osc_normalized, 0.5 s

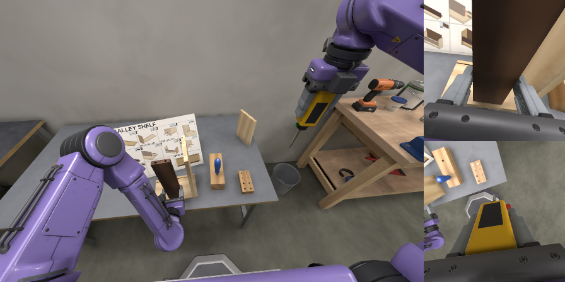R 431 -292 520, 1 0 -100, -12 -99 0, 46. L 422 143 126, 90 11 -41, 12 -99 0, 65. Base. Camera 127 -7 760, 67 -5 -74, -8 -100 0

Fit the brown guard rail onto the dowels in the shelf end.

[0.000, 0.000, 0.000, 0.000, 0.000, 0.000, 0.23, -0.002, 0.000, -0.053, 0.000, 0.000, 0.000, -0.16, 0.000, 0.000, 0.000]
